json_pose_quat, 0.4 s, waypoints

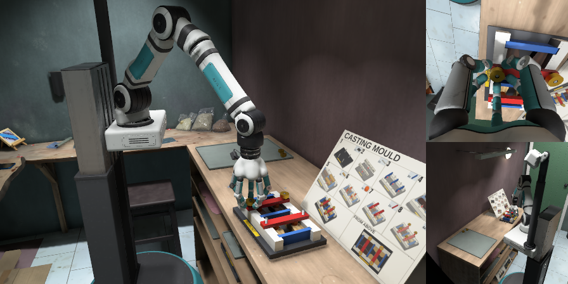R 456 -373 86, 0 0 -100, 85 -53 0, 39, tips 0 -27 147, 26 -8 147, 16 22 146, -16 22 147, -26 -9 147. Base. Camera 295 -1234 584, 6 94 -33, 100 -7 -3
{"arm": {"position": [0.456, -0.373, 0.086], "rotation": [0.001, 0.873, 0.487, 0.002], "gripper": 0.039, "thumb": [0.000, -0.027, 0.147], "index": [0.026, -0.008, 0.147], "middle": [0.016, 0.022, 0.146], "ring": [-0.016, 0.022, 0.147], "little": [-0.026, -0.009, 0.147]}, "base": [0.000, 0.000, 0.000]}

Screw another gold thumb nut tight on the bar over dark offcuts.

{"arm": {"position": [0.456, -0.374, 0.085], "rotation": [0.001, 0.591, 0.807, -0.001], "thumb": [0.000, -0.028, 0.147], "index": [0.026, -0.009, 0.146]}}
